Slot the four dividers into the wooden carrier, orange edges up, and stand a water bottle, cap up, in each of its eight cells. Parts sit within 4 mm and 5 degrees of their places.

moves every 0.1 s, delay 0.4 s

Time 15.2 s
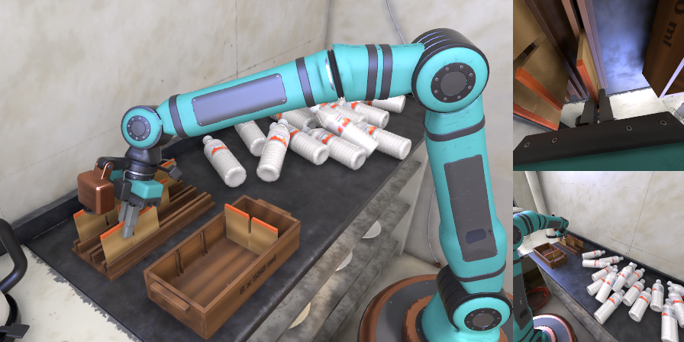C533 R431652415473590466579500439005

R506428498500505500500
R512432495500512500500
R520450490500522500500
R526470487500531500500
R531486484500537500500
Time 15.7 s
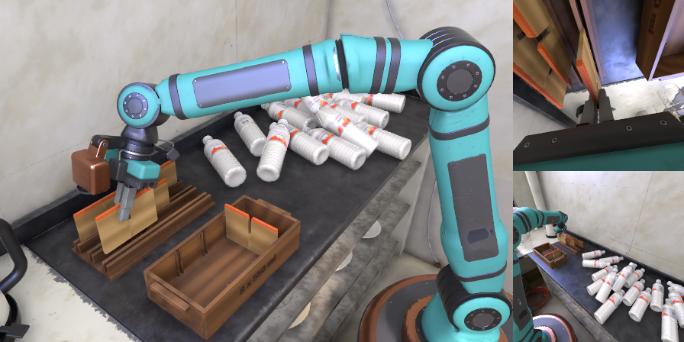C533 R431638415473590466579500439005

R534495483500539501500
R536497483500540501500
R536498483500541501500
R536498483500541500500
R537498483500541500500
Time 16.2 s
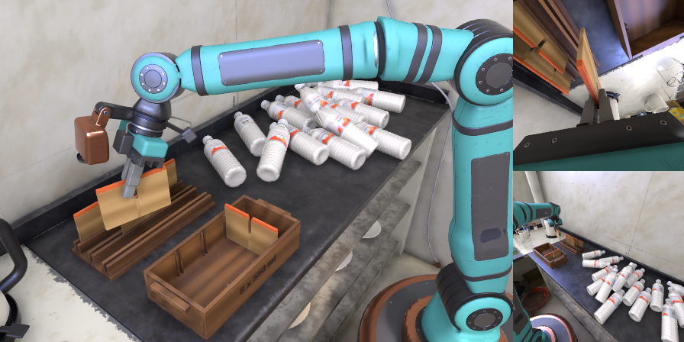C533 R438623411465590476556500417005

R537498483500541500500
R538498483500541501500
R538498483500542500500
R538499483500542500500
R538503484500540500500
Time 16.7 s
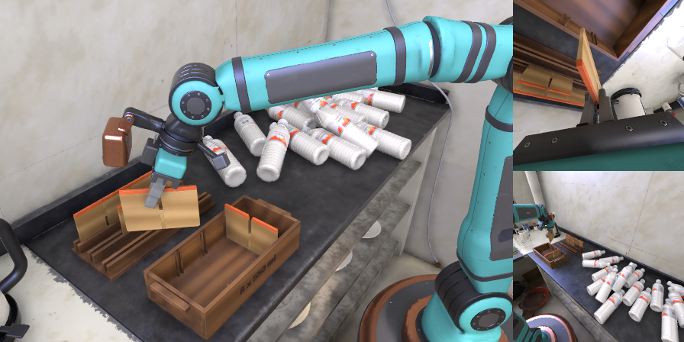C533 R451623404457590497506500400005

R535509485501537500500
R527519490501527500500
R516527494
R508524497
hold
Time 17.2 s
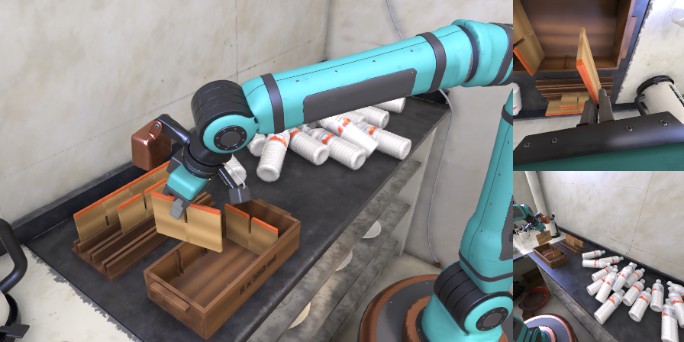C533 R465624398461590519455500411005

hold
hold
hold
R501499501
hold
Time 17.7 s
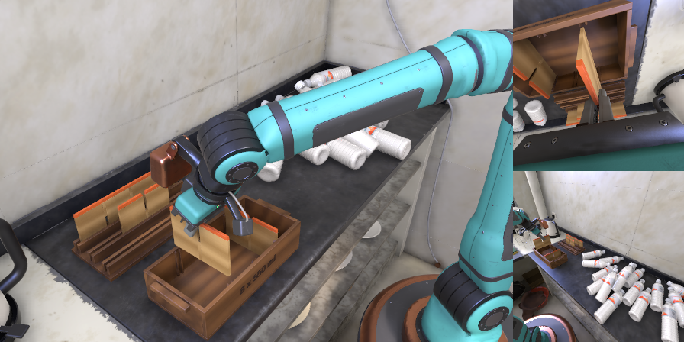C533 R470631395466590527439500420005

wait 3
R501498501
hold
hold
R502505501499501500500
R502513501
R502523501
R502530501
R502538501
R501543501
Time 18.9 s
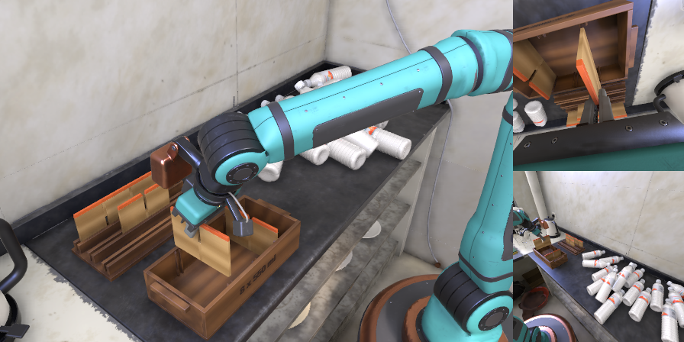C533 R470632396466590526439500421005

R501541500
R501534500
R502521500
R502511501
hold
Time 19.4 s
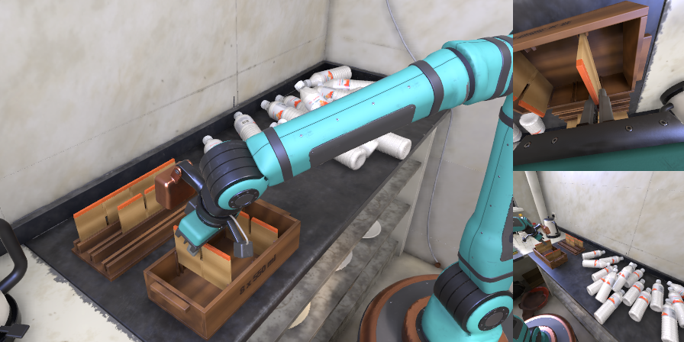C533 R470645396466590526439500421005

hold
hold
R501499500500500500517
hold
hold
hold
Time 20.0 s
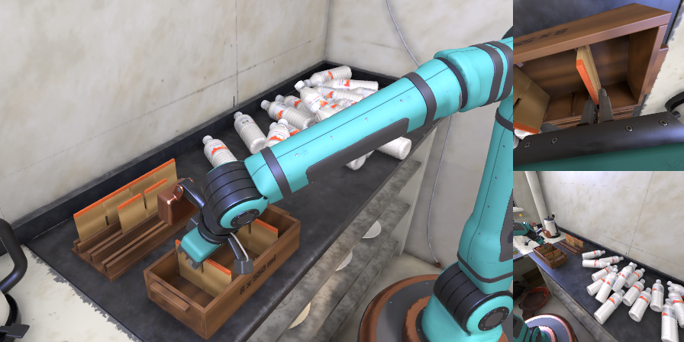C533 R470653396466590526439500421005

R501490501500500501508
R501474501
R498458505500496501500
R492447512500489500500
R484452523500479500500
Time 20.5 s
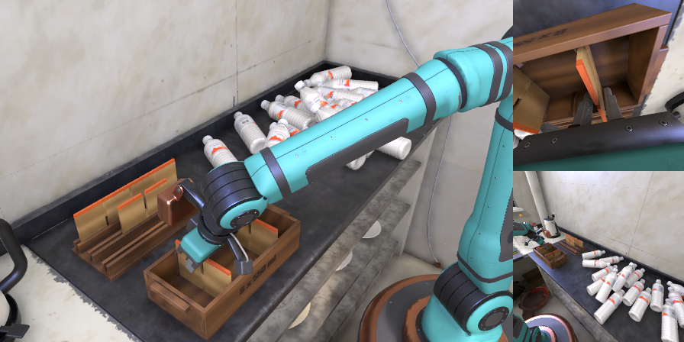C533 R470653396466590526439500421029

R476466533500470500500
R472481539500463500500
R469491543500459500500
R468495544500458501500
R468496545500457501500
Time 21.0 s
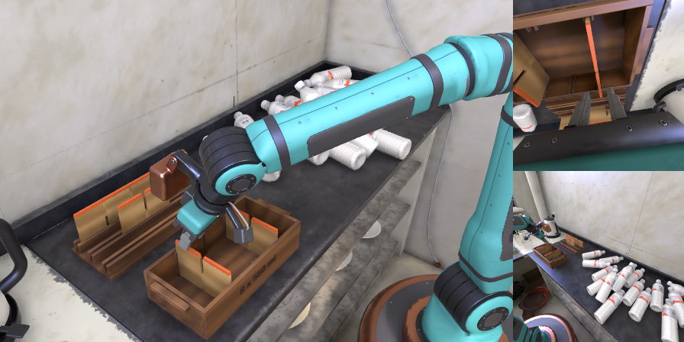C533 R467638399463590522449500414030

R469497546500457502500
R469498546500457501500
R470497546500457501500
R470497545500457501500
R471497545500457501500
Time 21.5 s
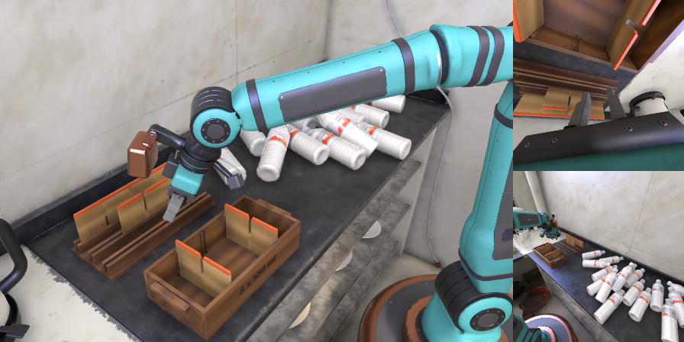C533 R456635415458591500498499400030

R471498545500457501500
R474498542500460501500
R478498536500466501500
R485498526499475501500
hold
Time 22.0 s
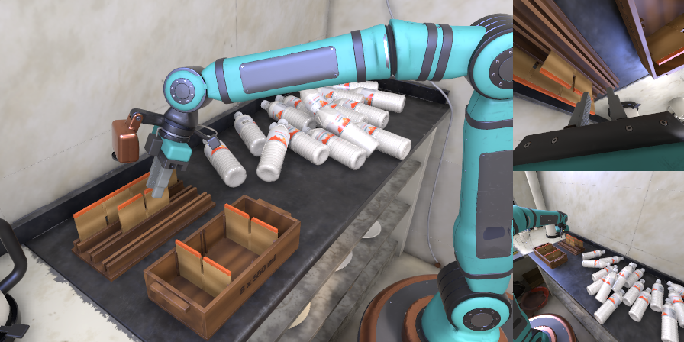C533 R444635432463590478551500414030

hold
hold
hold
hold
hold
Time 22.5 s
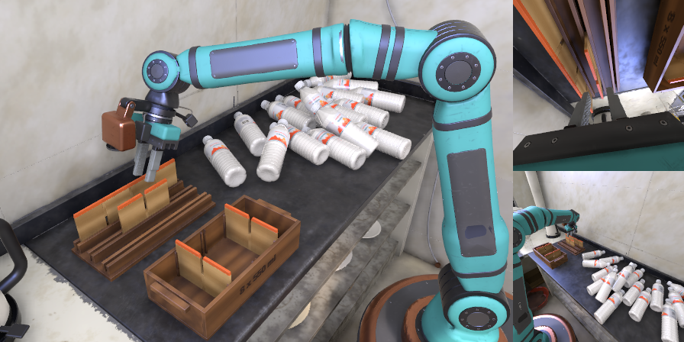C533 R437635443473590466579500438030

hold
hold
R501498499
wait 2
R497510494
R493523490
R491535487
R491539487
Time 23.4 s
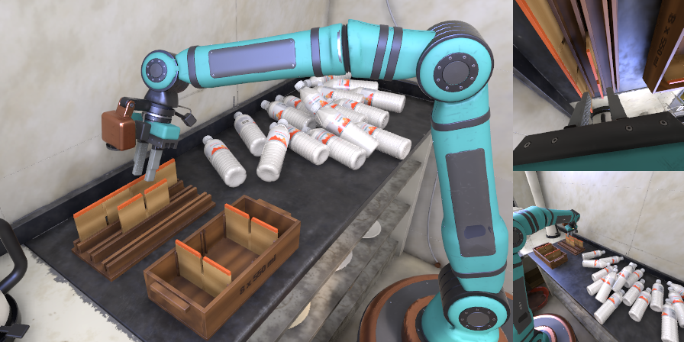C533 R437635443473590465579500439030

R494537490
R496533492
R498523495
R499512498501500500470
hold
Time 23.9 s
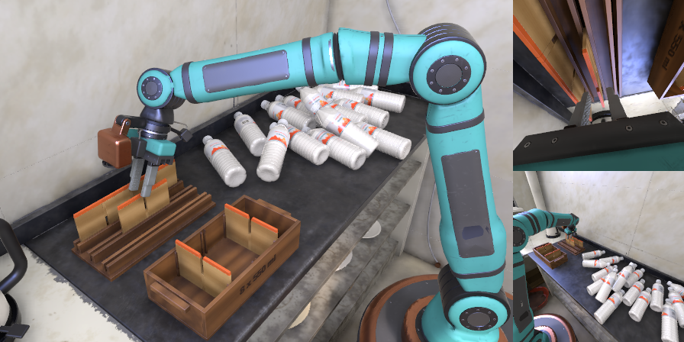C533 R434644439473590465579500439030

hold
R501499500500500500500
R501497500
R501485500
R501468500
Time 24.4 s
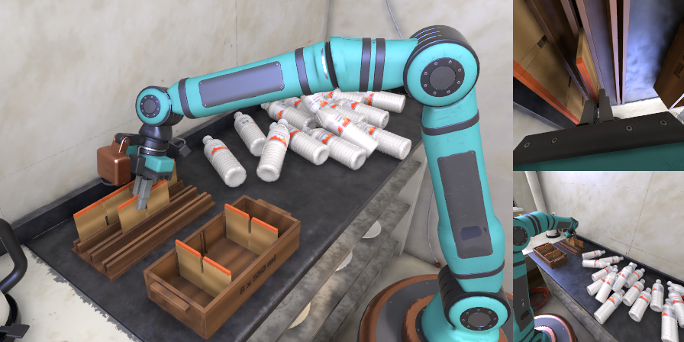C533 R433652438474590466579500439005

R502447500
R503433500500501500500
R507428497500506500500
R513432493500512500500
R523450486500522500500
R533470481500530501500
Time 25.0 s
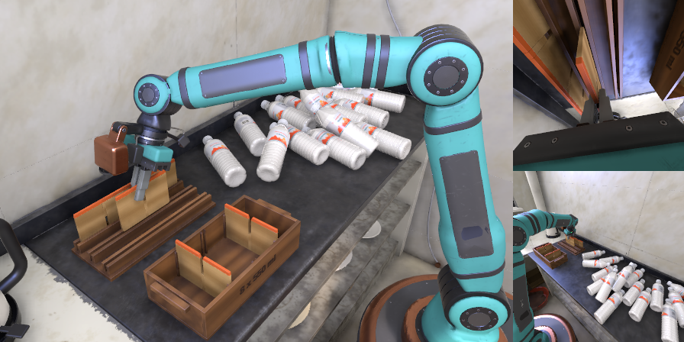C533 R433643438474590466579500439005

R539487477500536501500
R542495475500539501500
R544497475500541500500
R544498475500541500500
R545498475500541500500
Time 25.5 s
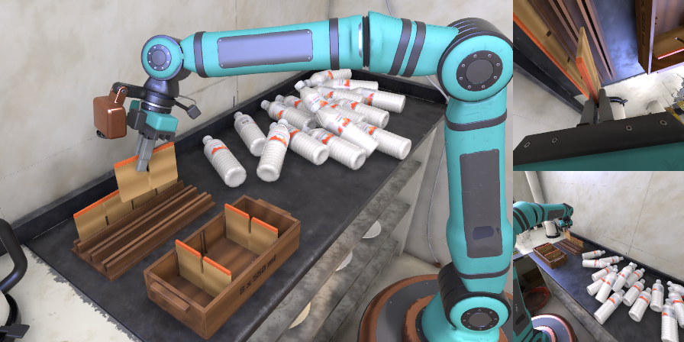C533 R439623434467590473564500423005

R545498475500541501500
R546498475500541501500
R546499475500541501500
R547499476500541500500
R547499476500541500500
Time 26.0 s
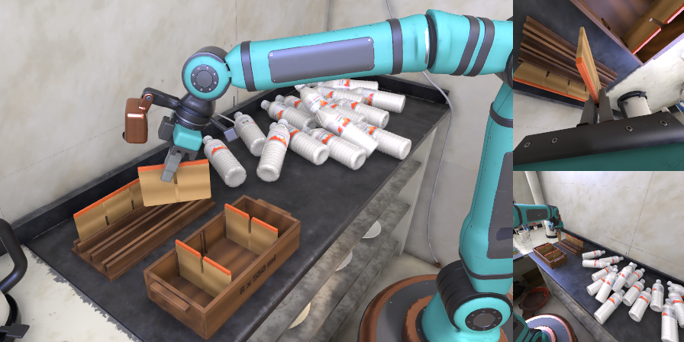C533 R455623424458590493517500401005

R546503477500541500500
R543508478500538500500
R532519484500528500500
R519527490
R509524496
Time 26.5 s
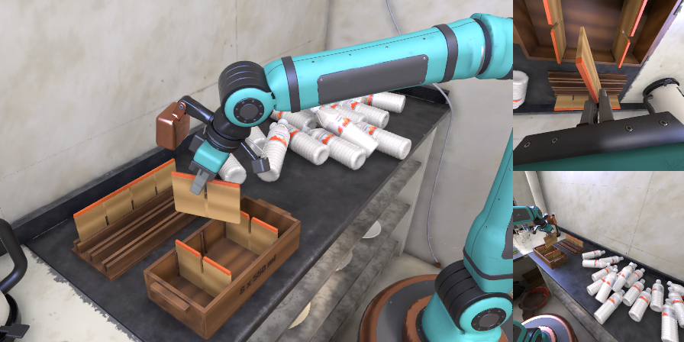C533 R472623415459590515465500406005

hold
hold
hold
hold
hold
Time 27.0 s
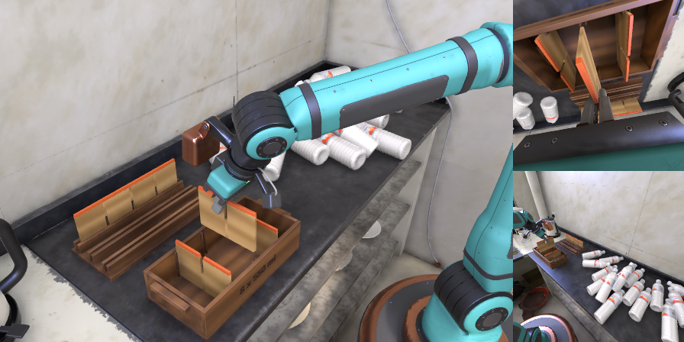C533 R481631410465590526439500421005

R501505502
R500510502
R500516502500500499500
R500519502
R501525501
R501532501
R502537500
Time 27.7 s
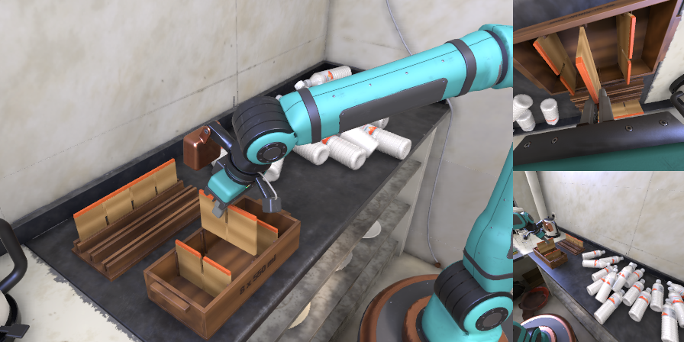C533 R481633410466590526439500421005

R501538500
R501533500
R501525500
R502515500
R502507501
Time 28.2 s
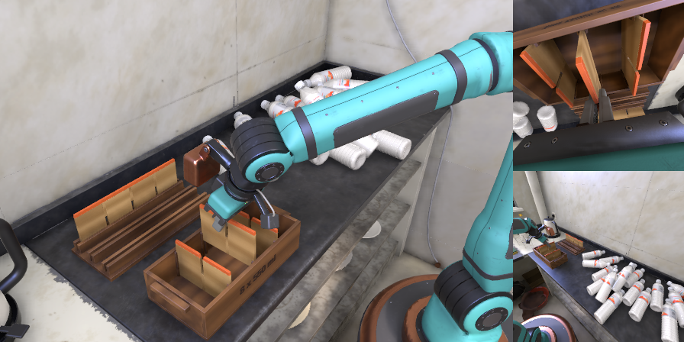C533 R481643410466590527439501421005

hold
hold
hold
R501500500499500500517
hold
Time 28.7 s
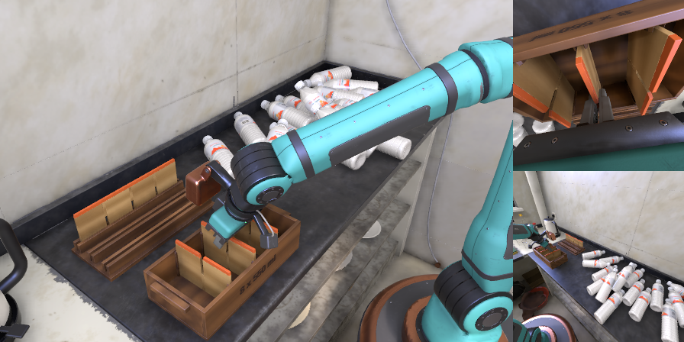C533 R481652410466590527439500421005

hold
R501499501500500500500
R501490501500500500508
R501474501
R496458503500496500500
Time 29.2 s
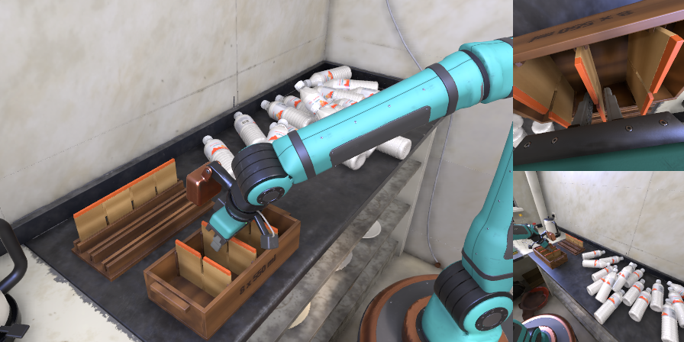C533 R481653410466590526439500421022

R486447509500489500500
R473452517500480500500
R460466525500470500500
R451482530500463501500
R446491533500459501500
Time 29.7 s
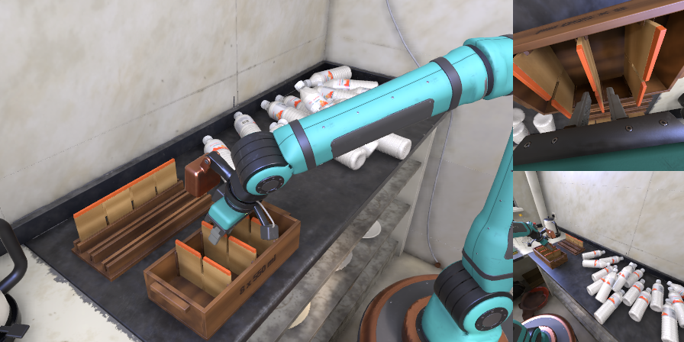C533 R481646410466590525440500420030

R445495534500458502500
R445497534500458502500
R445497534500457502500
R445497534500457502500
R445497534500457502500
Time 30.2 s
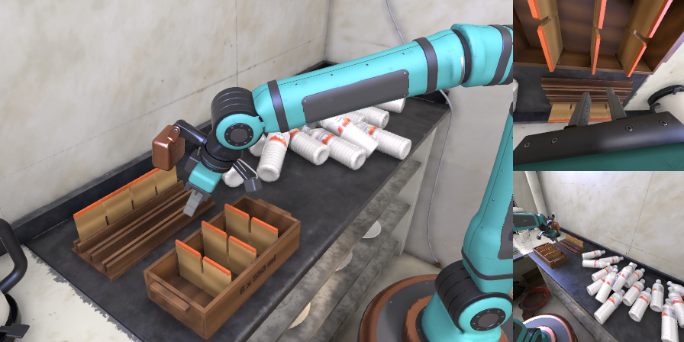C533 R465636419459591510477500403030

R446498534500457502500
R447498534499457502500
R448498534499457502500
R453498531499461501500
R461498527499467501500
